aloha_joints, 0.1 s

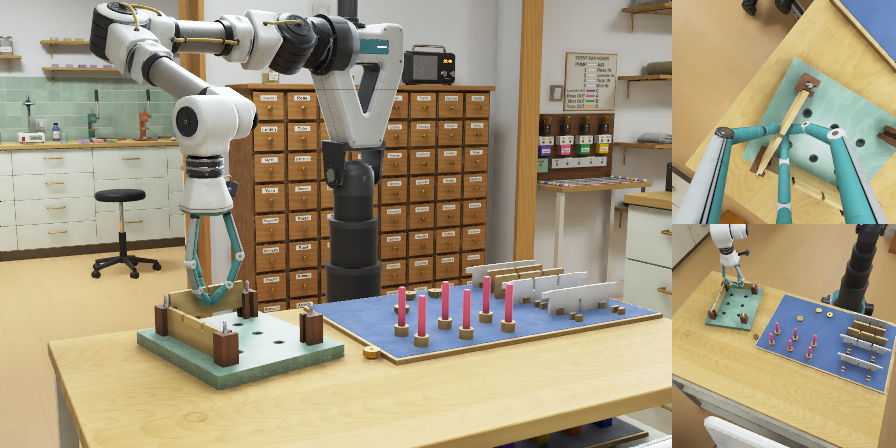R joints 41 93 -65 109 85 -67 15, 363 -586 829, -5 2 -100, 100 3 -5, 3, tips 0 -12 199, 6 3 198, -5 3 199. Torso joints 387. Base. Camera 1464 -1134 1145, -80 58 -16, 59 81 0
[0.716, 1.628, -1.143, 1.899, 1.492, -1.174, 0.268, 0.02, 0.000, -0.012, 0.199, 0.006, 0.003, 0.198, -0.005, 0.003, 0.199, 0.387, 0.000, 0.000, 0.000]

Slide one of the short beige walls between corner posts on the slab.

[0.710, 1.621, -1.148, 1.896, 1.483, -1.164, 0.272, 0.00, 0.000, 0.001, 0.195, 0.002, -0.005, 0.195, 0.000, -0.007, 0.195, 0.387, 0.000, 0.000, 0.000]
